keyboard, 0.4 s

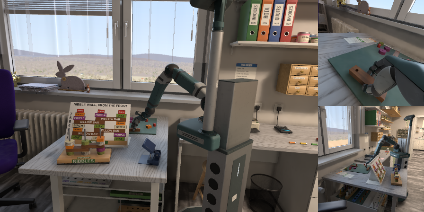R -185 561 1545, -41 90 -14, -32 0 95, 26, tips 15 25 124, 24 68 125, 6 65 125. Base. Camera 1341, 1 23 97, 100 -4 0

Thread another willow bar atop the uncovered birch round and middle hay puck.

> a1 r1 i2 q6 l5 x15
